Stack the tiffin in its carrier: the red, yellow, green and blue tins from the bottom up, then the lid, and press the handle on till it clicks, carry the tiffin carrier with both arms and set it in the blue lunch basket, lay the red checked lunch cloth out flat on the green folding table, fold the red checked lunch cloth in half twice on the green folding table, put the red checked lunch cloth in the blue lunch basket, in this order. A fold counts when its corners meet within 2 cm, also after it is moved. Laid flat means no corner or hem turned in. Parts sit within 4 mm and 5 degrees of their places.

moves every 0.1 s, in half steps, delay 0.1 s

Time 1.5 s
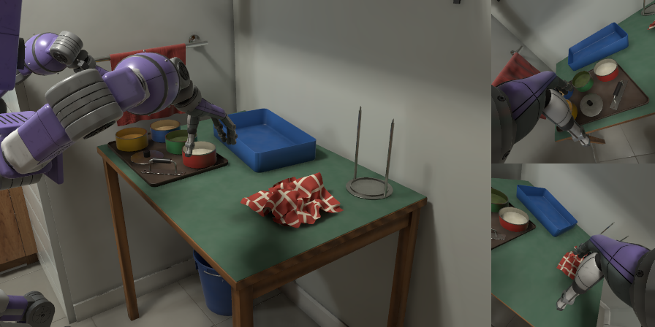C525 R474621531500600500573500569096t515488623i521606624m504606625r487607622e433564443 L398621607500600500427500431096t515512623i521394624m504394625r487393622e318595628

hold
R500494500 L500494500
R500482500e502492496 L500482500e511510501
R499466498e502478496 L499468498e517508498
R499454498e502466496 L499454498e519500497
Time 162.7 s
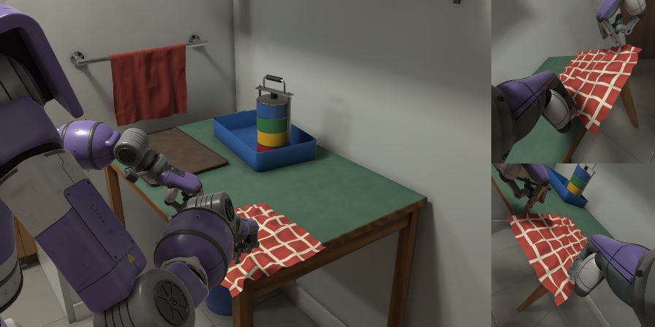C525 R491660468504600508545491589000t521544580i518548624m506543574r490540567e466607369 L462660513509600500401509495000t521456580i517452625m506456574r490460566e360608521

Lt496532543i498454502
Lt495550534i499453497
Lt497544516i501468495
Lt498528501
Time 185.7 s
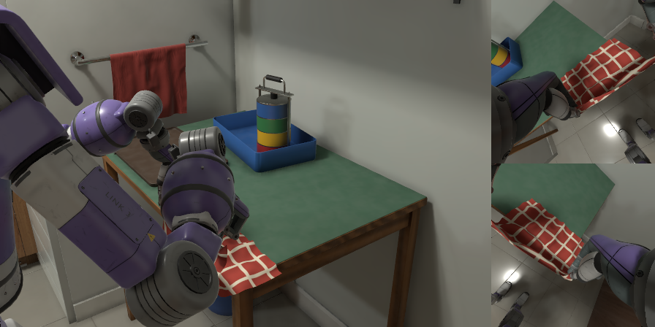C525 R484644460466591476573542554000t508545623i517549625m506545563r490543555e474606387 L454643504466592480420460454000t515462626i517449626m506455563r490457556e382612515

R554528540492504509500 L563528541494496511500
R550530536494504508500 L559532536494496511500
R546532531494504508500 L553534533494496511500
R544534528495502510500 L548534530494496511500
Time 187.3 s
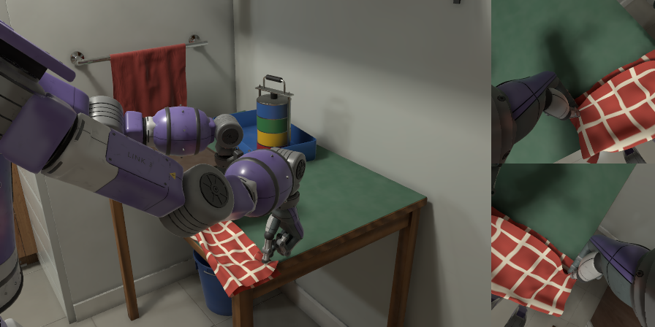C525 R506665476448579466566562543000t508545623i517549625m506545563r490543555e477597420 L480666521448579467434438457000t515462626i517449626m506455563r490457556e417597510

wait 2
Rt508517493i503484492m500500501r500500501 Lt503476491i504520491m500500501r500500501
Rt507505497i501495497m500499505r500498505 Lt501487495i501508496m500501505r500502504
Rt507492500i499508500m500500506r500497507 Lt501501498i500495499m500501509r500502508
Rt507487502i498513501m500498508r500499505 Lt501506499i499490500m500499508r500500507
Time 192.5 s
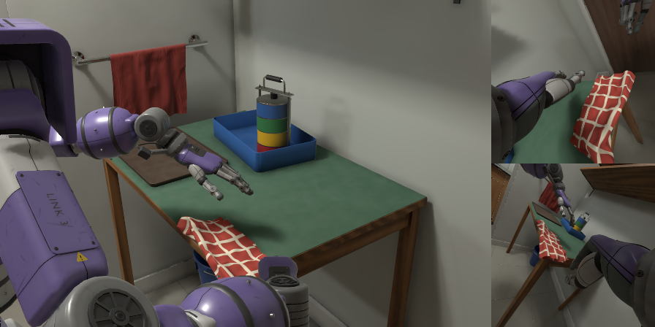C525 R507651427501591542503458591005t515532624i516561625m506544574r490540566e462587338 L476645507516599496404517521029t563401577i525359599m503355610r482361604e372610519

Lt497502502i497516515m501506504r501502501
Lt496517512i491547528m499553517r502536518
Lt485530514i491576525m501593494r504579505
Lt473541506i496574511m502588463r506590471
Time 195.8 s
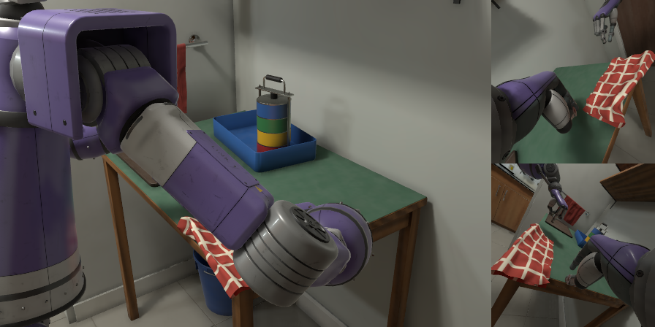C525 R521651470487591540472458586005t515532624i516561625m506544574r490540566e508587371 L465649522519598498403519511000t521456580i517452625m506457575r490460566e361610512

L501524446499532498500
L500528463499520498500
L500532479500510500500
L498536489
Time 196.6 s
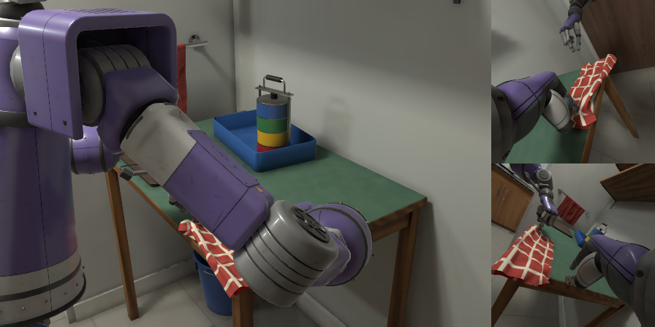C525 R521651470487591540472458586005t515532624i516561625m506544574r490540566e508587371 L465662511520598494407521530000t521456580i517452625m506457575r490460566e362612510

L496526498
L496526498
L497522497
L499514498
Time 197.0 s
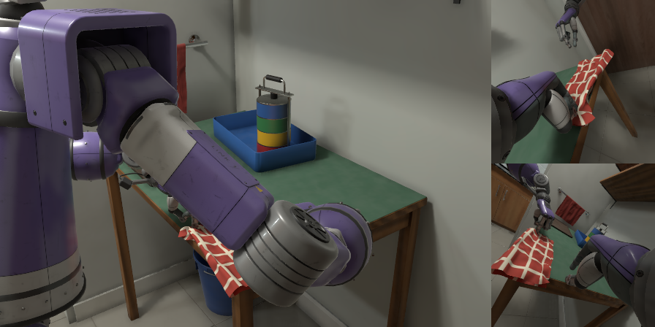C525 R521651470487591540472458586005t515532624i516561625m506544574r490540566e508587371 L464667511520598494407521530000t521456580i517452625m506457575r490460566e362613508

L499504498
hold
hold
hold
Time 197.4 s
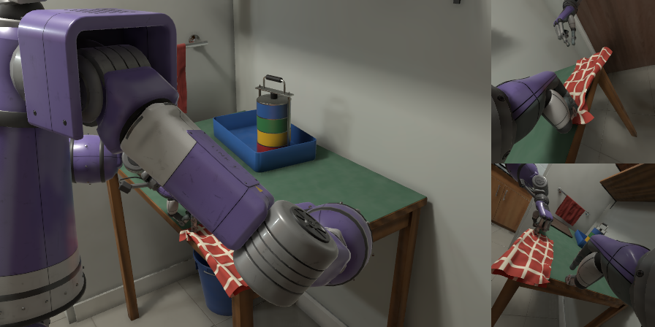C525 R521651470487591540472458586005t515532624i516561625m506544574r490540566e508587371 L463668510520598494407521530000t521456580i517452625m506457575r490460566e362613508

L501484502
L504470505
L511462512
L520466523
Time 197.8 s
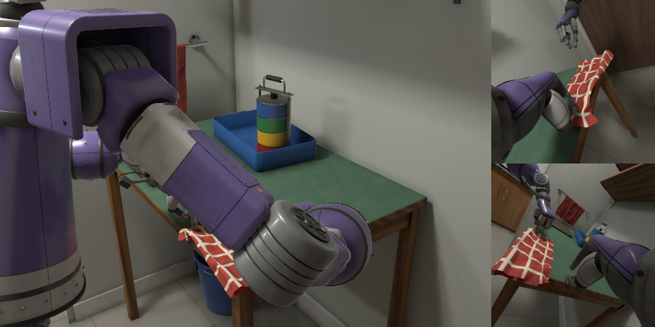C525 R521651470487591540472458586005t515532624i516561625m506544574r490540566e508587371 L464663511520598494407521530000t521456580i517452625m506457575r490460566e362612509

L532480533
L540496539
L536508535
L525516526
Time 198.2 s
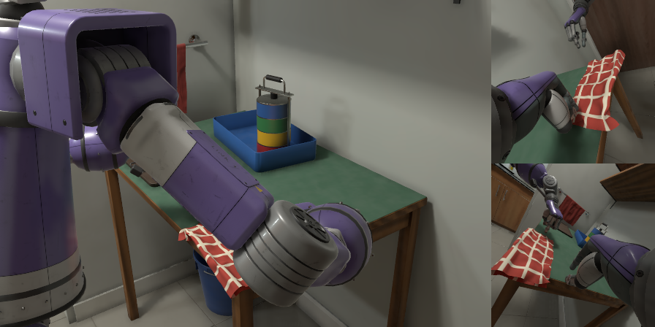C525 R521651470487591540472458586005t515532624i516561625m506544574r490540566e508587371 L472661519520598494407521530000t521456580i517452625m506457575r490460566e370611513

L512526514
L507528508
L504528505
L503524503
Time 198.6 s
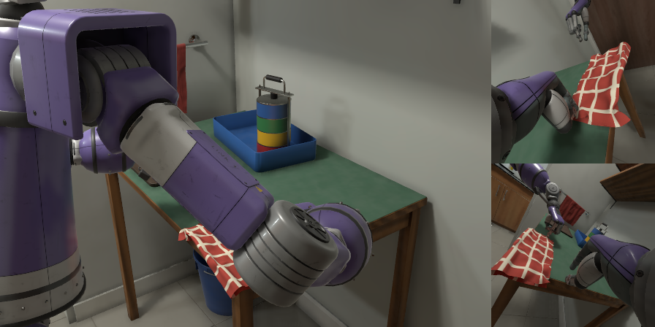C525 R521651470487591540472458586005t515532624i516561625m506544574r490540566e508587371 L473667521520598494407521530000t521456580i517452625m506457575r490460566e373611512

L501516502
hold
L505502503
L509502508
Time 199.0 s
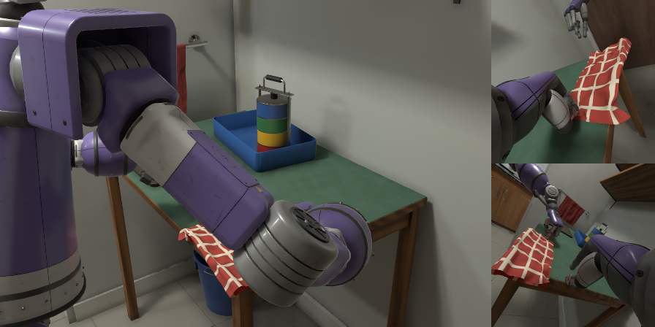C525 R520651470487591540472458586005t515532624i516561625m506544574r490540566e508587371 L474669521520598494407521530000t521456580i517453624m506457575r490460566e374612512

L514500509
L514500509
L514502509
L514500509
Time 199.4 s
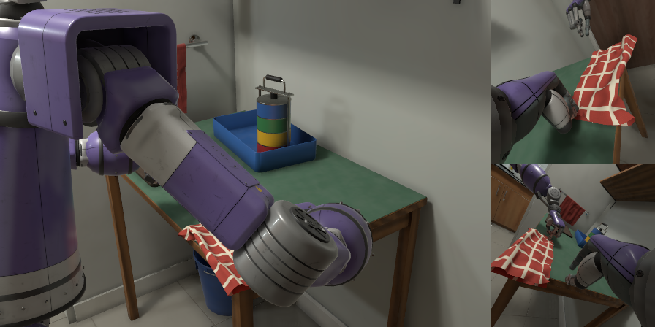C525 R521651470487591540472458586005t515532624i516561625m506544574r490540566e508587371 L477669523520598494407521530000t521456580i517453624m506457575r490460566e377611512

hold
L503498503i500498501
L500488500
L500474500
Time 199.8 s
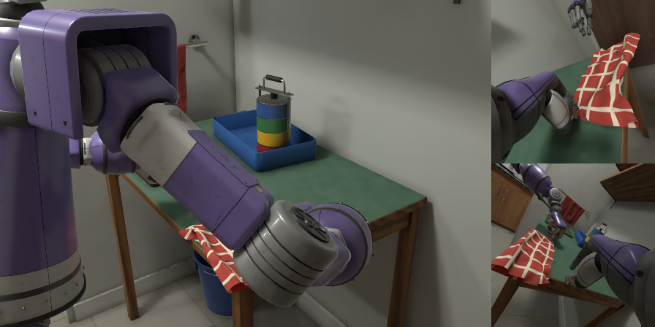C525 R521651470487591540472458586005t515532624i516561625m506544574r490540566e508587371 L478668524520598494407521530000t521456580i517452625m506457575r490460566e378611513

L500464497499500498500i499500500
L499464490497502497500i499500500
L496468471495508491500
L493474456493516483500
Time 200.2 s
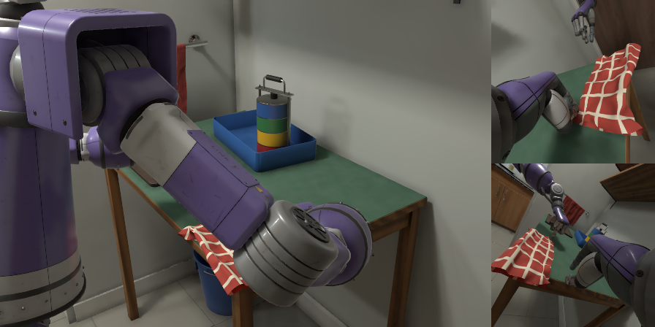C525 R521651470487591540472458586005t515532624i516561625m506544574r490540566e508587371 L478661521522597492408524531000t521456580i517452625m506457575r490460566e376610514

L491478441489520478500
L493478434487522477500
L492480433489522475500
L491480436490520477500
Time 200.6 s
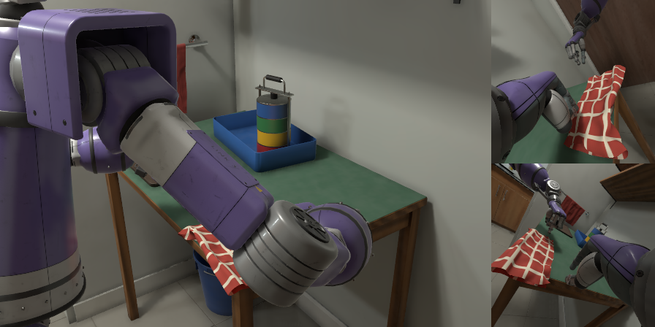C525 R521651470487591540472458586005t515532624i516561625m506544574r490540566e508587371 L476656508536591481419541542000t521456580i517452625m506457575r490460566e371613510

L493486450491516484500
L498490467494512490500
L500496484496506493500
hold
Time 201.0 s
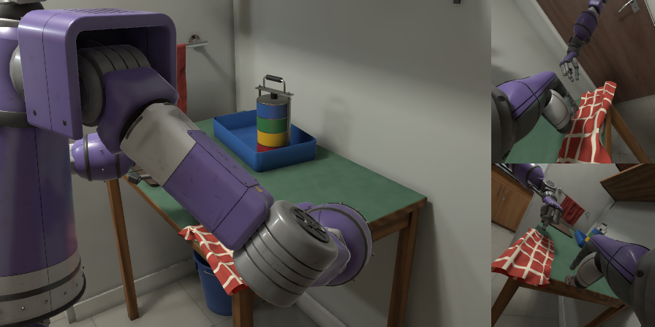C525 R521651470487591540472458586005t515532624i516561625m506544574r490540566e508587371 L476653500542587473427550547000t521456580i517452625m506457575r490460566e370615507

hold
R496504495504498502500t500497500i500503500 L500506497
R491510489511494506500t500491500i500509500 L502512493
R484516482519488510500t500487500i499513500 L504518489
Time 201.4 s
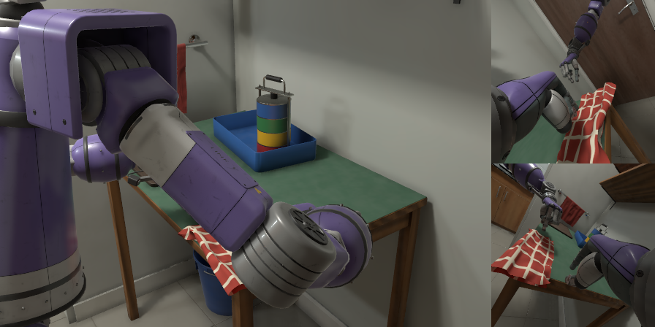C525 R520652469485589543472454584010t515529624i516564625m506544574r490540566e506589371 L476654499543586473427550547000t521456580i517452625m506457575r490460566e370615506

R479520476525486510500t500489500i499511500 L505520490
R475524474529484512500 L503522492
R473526473530484513500 L503522492
R477524477530484513500 L502520493
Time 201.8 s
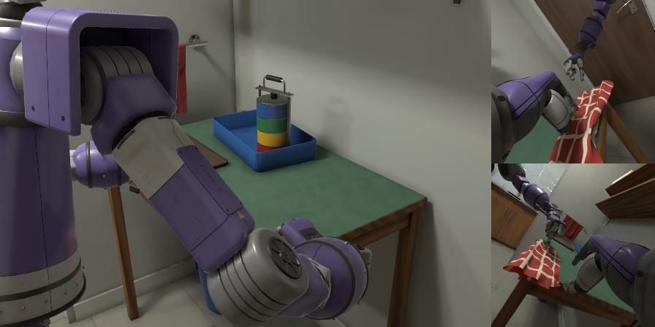C525 R514656465472577557468437570026t515519624i515575625m506544574r490540566e498599373 L477659497543586473427550547000t521456580i517452625m506457575r490460566e371616504

R478528482530484513500 L502518496
R479536489522486510500 L502514496
R482542495514492507500 L503512497
R484548503 L502510499
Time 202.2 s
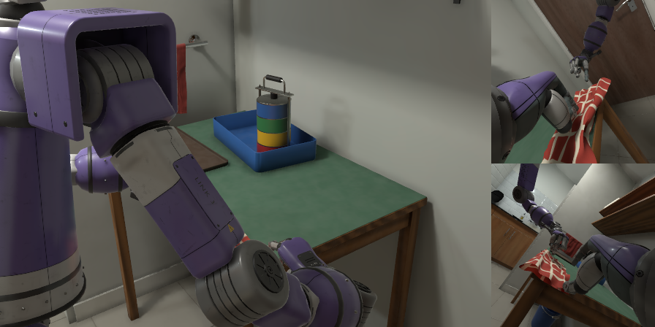C525 R510663462462565566467424556026t515518624i515575625m506544574r490540566e494607383 L477662496543586473427550547000t521456580i517452625m506457575r490460566e372617502

R486550512 L502512499
R486540520 L500512497
R486526526 L500512497
R484514527 L500512500
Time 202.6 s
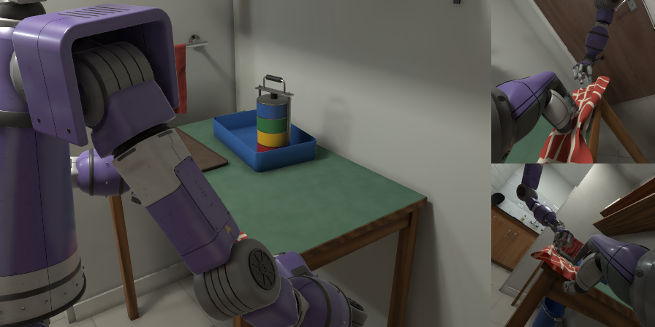C525 R507671466461564566468423555026t515518624i515575625m506544574r490540566e493611391 L477664496543586473427550547000t521456580i517452625m506457575r490460566e373618502

R483506529e499502508 L500512500
R483498526e501502502 L500512500
R487494522 L502512499
R491488514 L499514498
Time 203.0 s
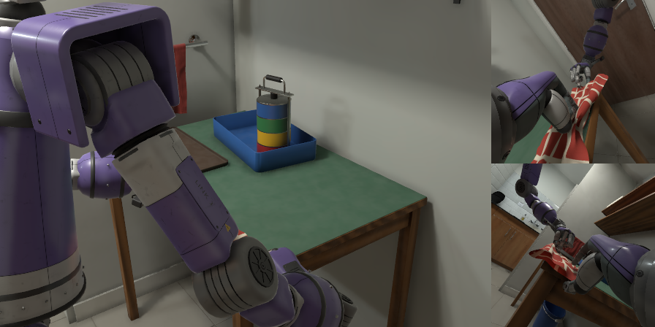C525 R504671471461564566467423555026t515518624i515575625m506544574r490540566e493612392 L477666496543586473427550547000t521456580i517452625m506457575r490460566e374618501

R495482507 L500510500
R498488501 L500506500
hold
hold
